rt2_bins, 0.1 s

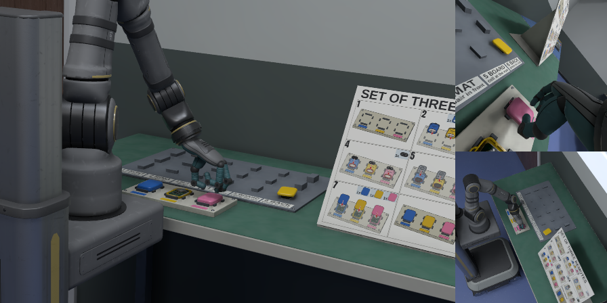R 320 -115 29, 0 0 -100, 0 -100 0, 11, tips 15 23 91, 14 57 93, 5 36 62. Base. Camera -993 -824 503, 86 44 -25, 47 -88 6

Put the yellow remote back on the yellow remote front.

0 128 128 128 128 128 128 227 128 128 128 128 128 128 128 128 128 128 128 128
